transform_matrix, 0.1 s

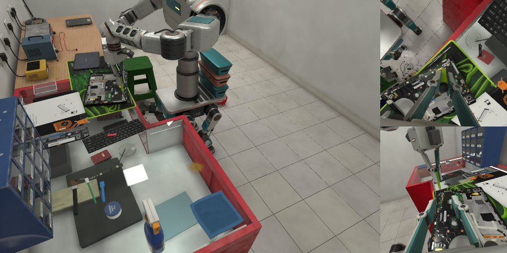R 522 42 935, 13 94 -32, 99 -13 2, 42. L 528 231 923, 1 0 -100, 84 55 1, 13. Camera 671 1339 1595, -33 -65 -68, -90 43 3
right matrix: 0.019 0.991 0.129 0.522 0.320 -0.128 0.939 0.042 0.947 0.024 -0.320 0.935; gripper: 0.042
left matrix: -0.548 0.837 0.009 0.528 0.837 0.548 -0.003 0.231 -0.007 0.006 -1.000 0.923; gripper: 0.013

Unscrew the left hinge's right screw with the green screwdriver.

right matrix: 0.056 0.984 0.170 0.525 0.358 -0.179 0.917 0.003 0.932 0.009 -0.362 0.961
left matrix: -0.938 0.347 0.001 0.527 0.347 0.938 0.001 0.232 0.000 0.001 -1.000 0.917; gripper: 0.000
